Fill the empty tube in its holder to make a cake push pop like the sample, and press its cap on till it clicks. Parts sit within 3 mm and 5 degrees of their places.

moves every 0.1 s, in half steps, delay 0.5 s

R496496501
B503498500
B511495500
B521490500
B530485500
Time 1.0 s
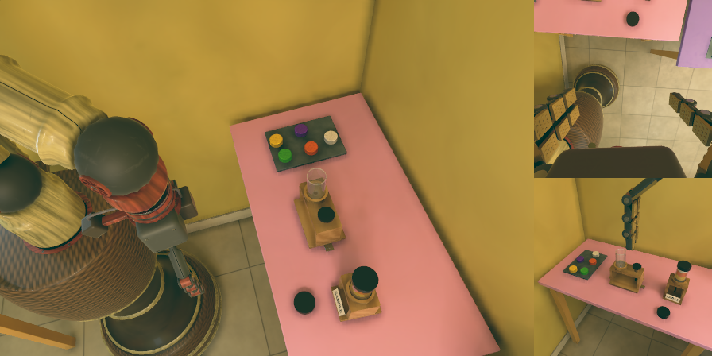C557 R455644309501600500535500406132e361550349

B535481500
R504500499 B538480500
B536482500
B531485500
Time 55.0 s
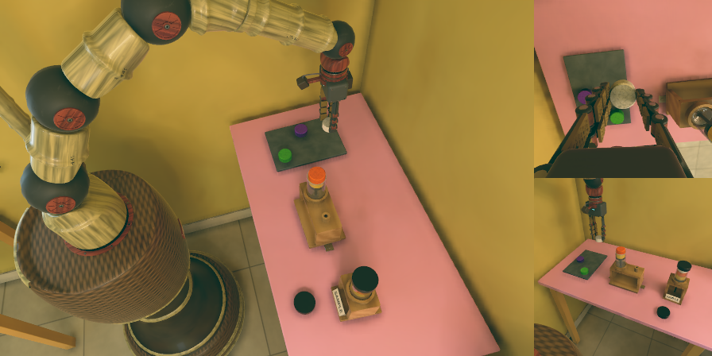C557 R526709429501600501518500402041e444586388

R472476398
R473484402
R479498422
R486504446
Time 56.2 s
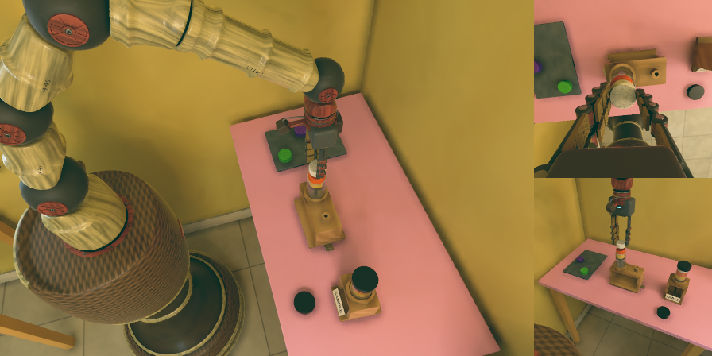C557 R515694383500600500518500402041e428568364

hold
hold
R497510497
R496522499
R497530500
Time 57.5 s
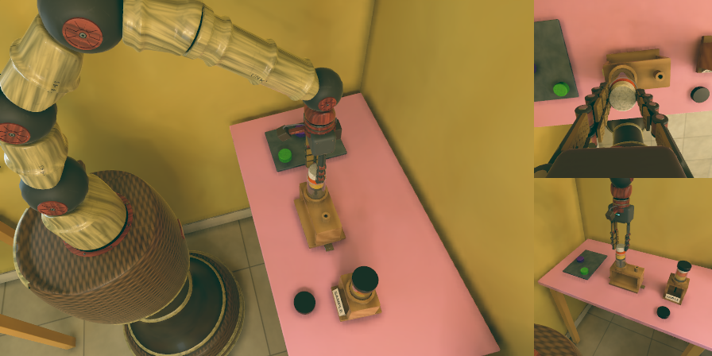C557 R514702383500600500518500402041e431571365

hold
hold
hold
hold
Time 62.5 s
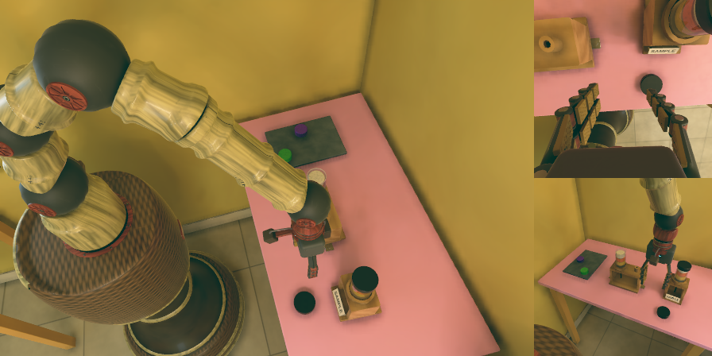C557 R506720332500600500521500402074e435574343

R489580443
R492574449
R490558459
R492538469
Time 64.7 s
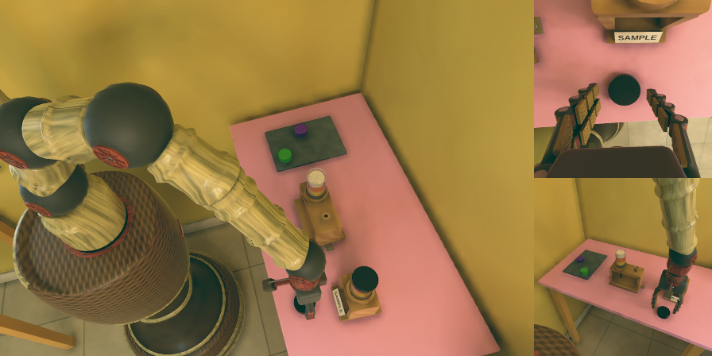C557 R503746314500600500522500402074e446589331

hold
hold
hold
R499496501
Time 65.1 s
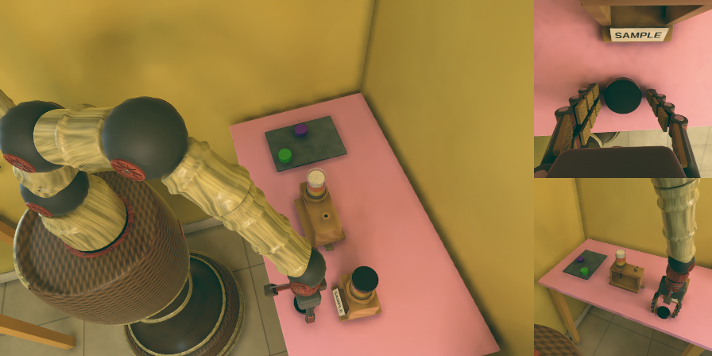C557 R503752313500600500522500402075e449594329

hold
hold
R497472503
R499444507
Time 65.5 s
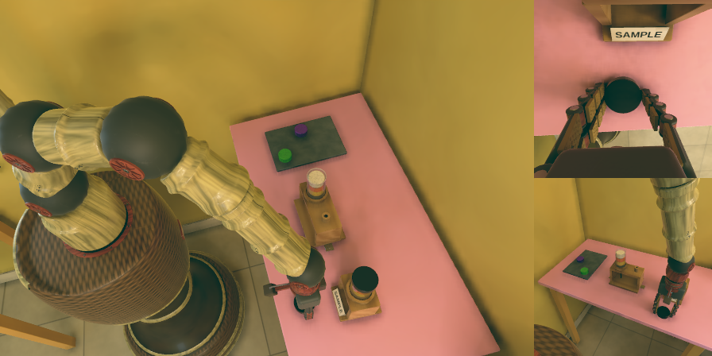C557 R503752313500600500522500402056e449593329

R503414523
R504400541
R506398559
R508402571
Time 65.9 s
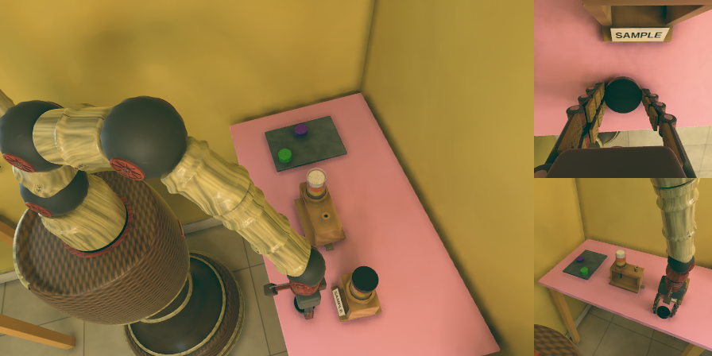C557 R503751313500600500522500402056e449593329

R510410581501500499500
R511416585503500494500
R511422591504500493500
R511426596504500493500
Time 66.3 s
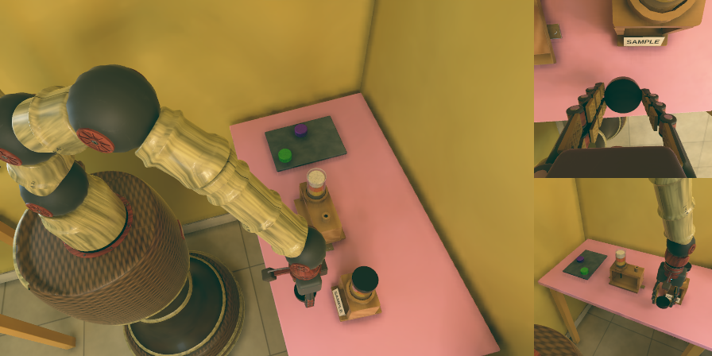C557 R504734319501600499522499402056e442584334

R513432600503500494500
R513438603501500493500
R516444606503500492500
R514454610504500493500
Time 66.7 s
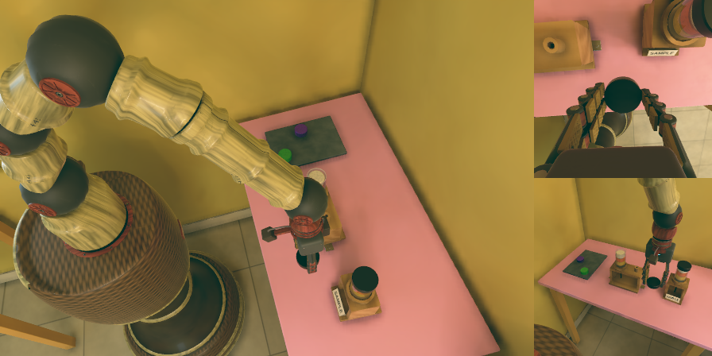C557 R506717335503600500522499402056e433573344

R516468612503500494500
R514484607
R511502588
R507512558
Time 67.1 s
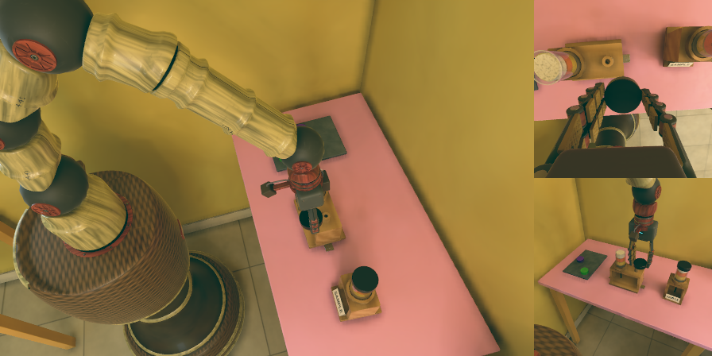C557 R509703358509600501521499402056e423565355

R503510528
hold
hold
R499496496501500499500
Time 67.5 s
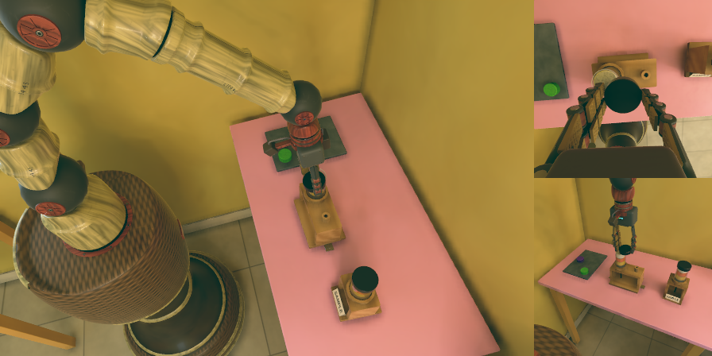C557 R512699379511599501521499402056e423566363

hold
hold
hold
hold
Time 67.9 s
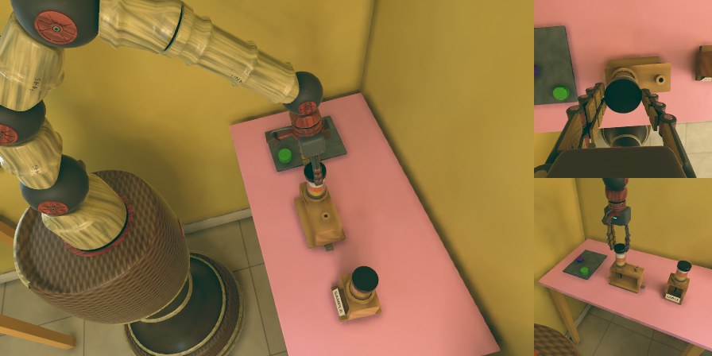C557 R513701383511599502521500402056e424566364

hold
hold
hold
R499508496
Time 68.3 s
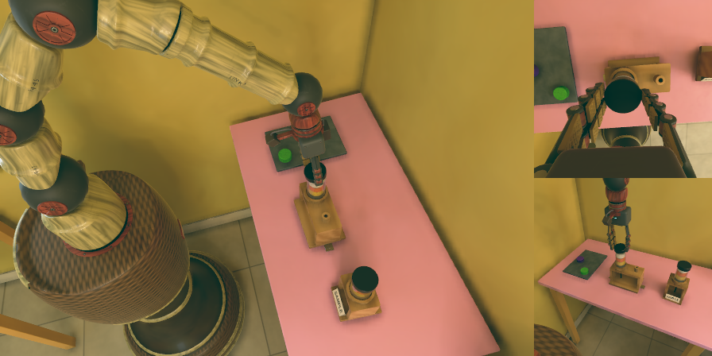C557 R513701383512599502521500402056e424566364

R499516496
R503514497
R508504500
R506502500499500504500
R503506500499500510500
R503506500497500514500
R501504499497500517500
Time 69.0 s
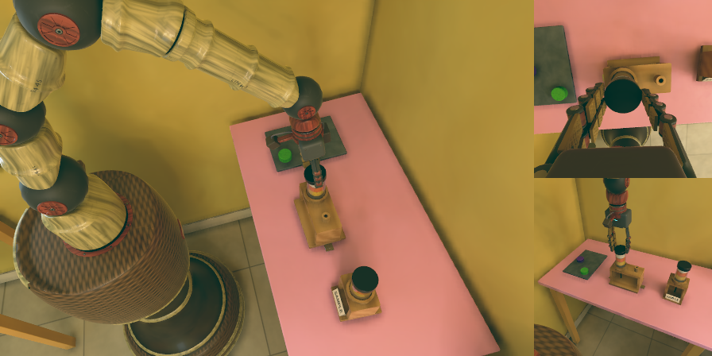C557 R513703383512599502521500402056e425567364

R499502499497500511500
hold
R496494499500500500500
R496494499
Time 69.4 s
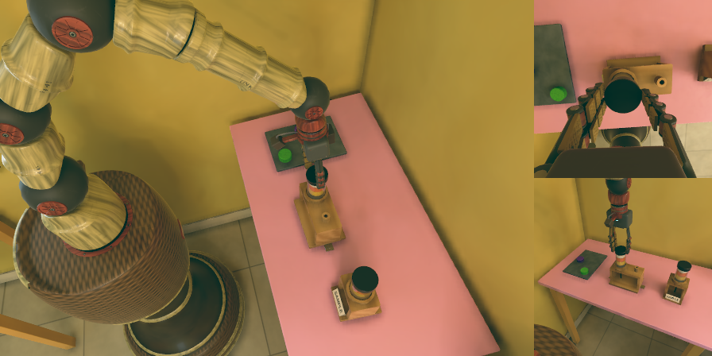C557 R514705383507600502521500402056e428569365

hold
hold
hold
R499498499
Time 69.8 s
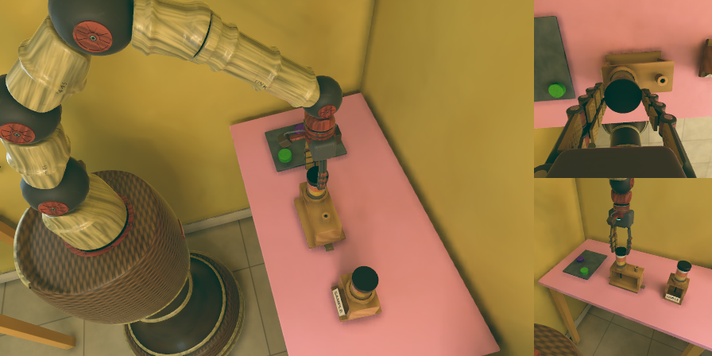C557 R515706383500600500521500402056e433571366

R499498499
hold
hold
R497506500
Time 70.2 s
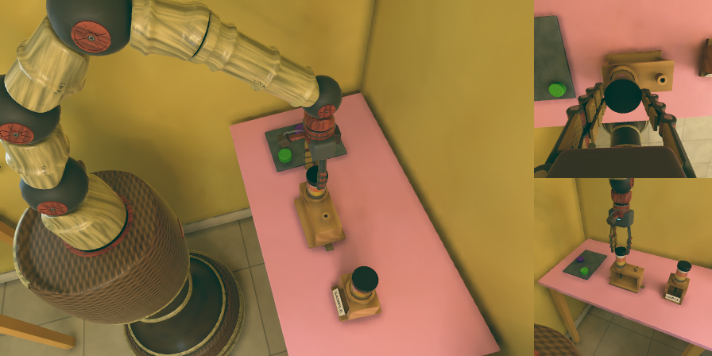C557 R515705383500600500521500402056e433571366

R497516500
R497524500
R499528499
R499530499
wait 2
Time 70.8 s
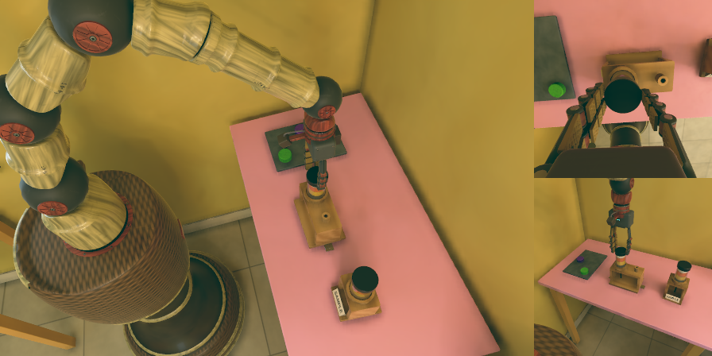C557 R515706383500600500521500402056e433572366

hold
R499508499
R497498500
R497488500
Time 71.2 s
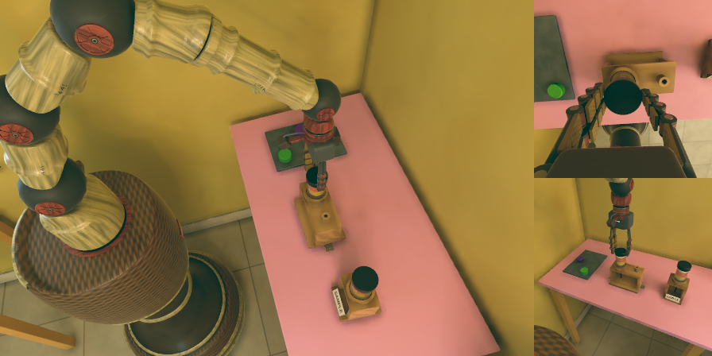C557 R515708383501600500522500402056e435573366

R499482499
R497480497
hold
hold
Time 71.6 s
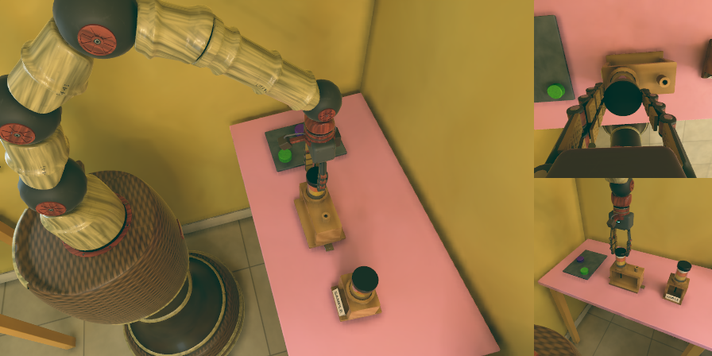C557 R515708383500600500522500402056e435573366

R497498500
hold
hold
hold
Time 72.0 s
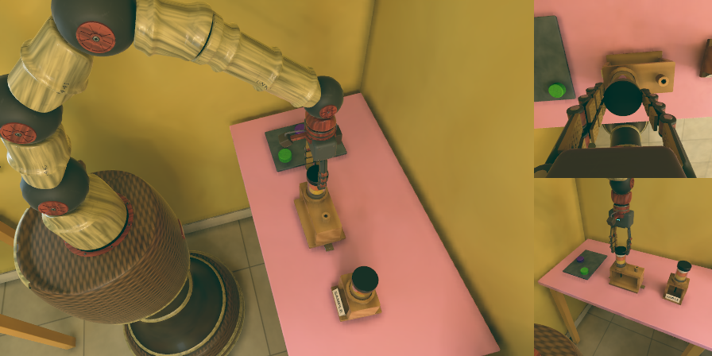C557 R515706383500600500521500402055e433572366

R499504499
R499512499500500500510
R499512499
hold
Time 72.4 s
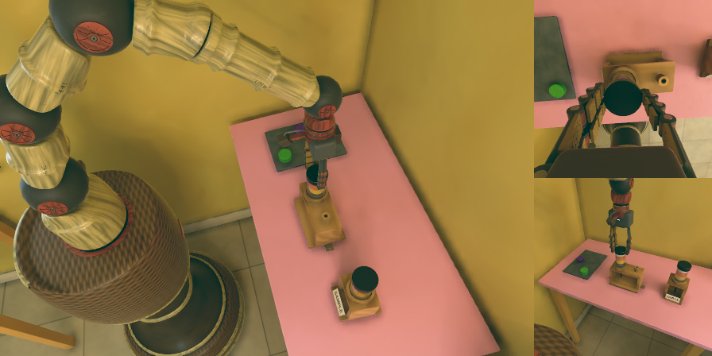C557 R515706384500600500521500402055e433572366

hold
hold
hold
R499494499500500500509
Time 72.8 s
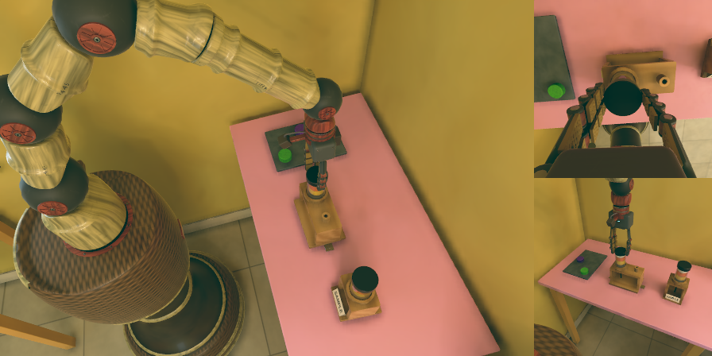C557 R515708383500600500521500402056e434573366

R499480499
R496460499
R489436497
R477422494
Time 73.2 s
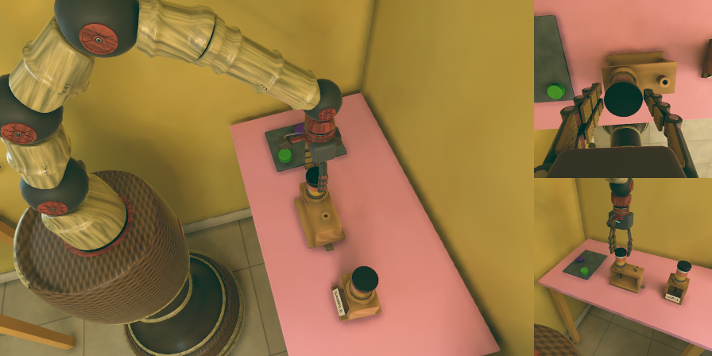C557 R515708384500600500521500402066e434573366

R463424491
R452436489
R453454490
R466468491
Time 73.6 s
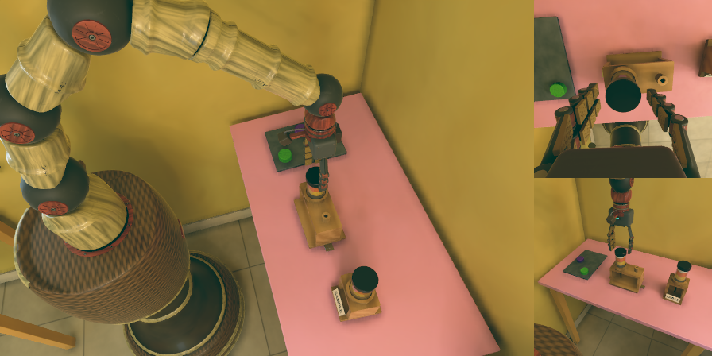C557 R514701383500600500521500402075e431570365

R482486496
hold
hold
R499496499
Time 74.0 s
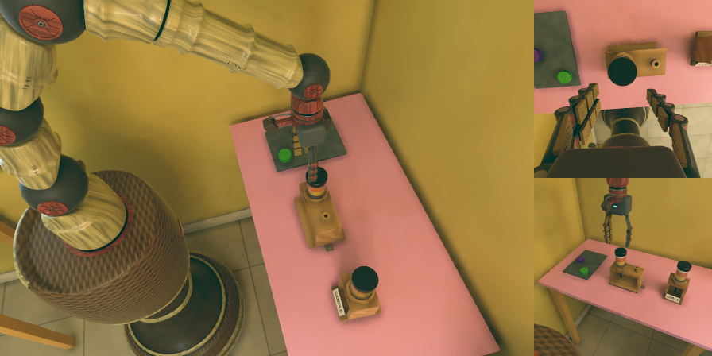C557 R507689382501600500522500402075e421564363

hold
hold
R497496497
R497494497
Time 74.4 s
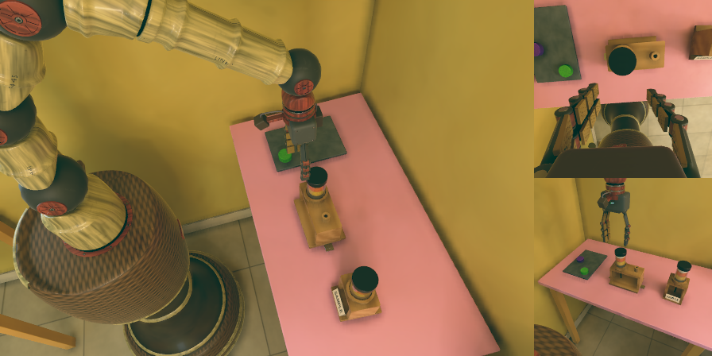C557 R504687381500600500521500402075e417561362

hold
R496496499
hold
hold
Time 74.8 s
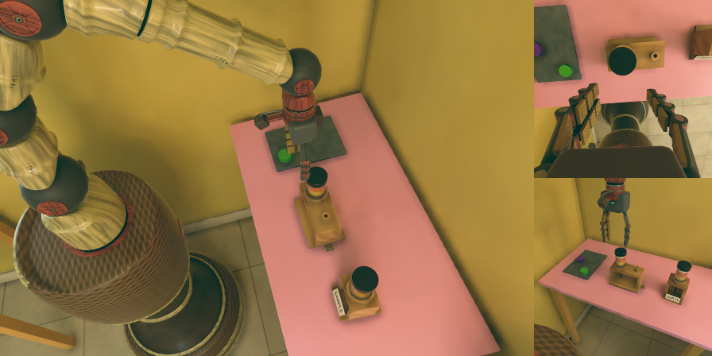C557 R504687381500600500521500402075e417561362

hold
hold
hold
hold
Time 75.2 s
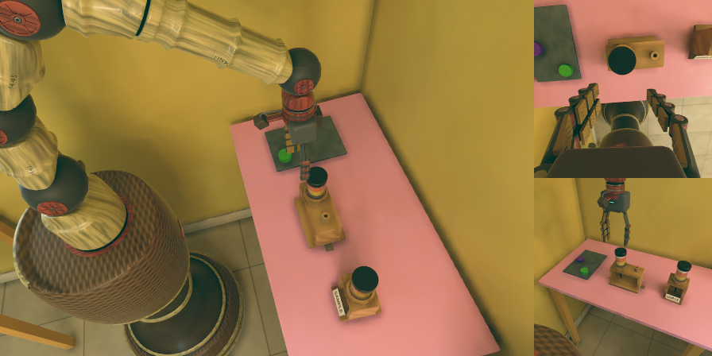C557 R503686381500600500521500402075e416561362

hold
hold
hold
hold
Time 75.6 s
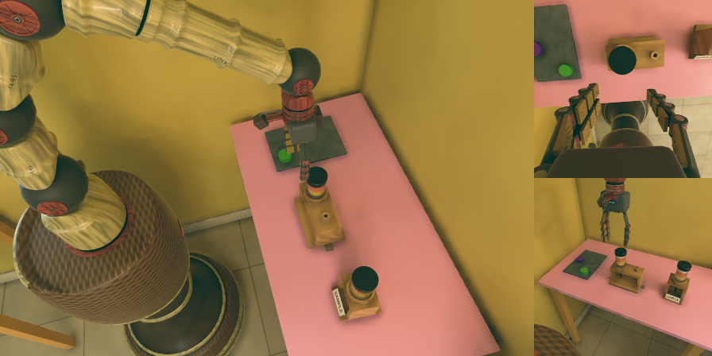C557 R503687381500600500521500402075e416561362

hold
hold
hold
hold
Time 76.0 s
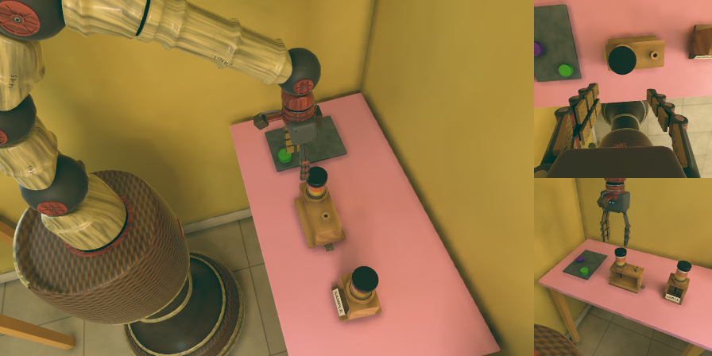C557 R503687381500600500521500402075e416561362

done
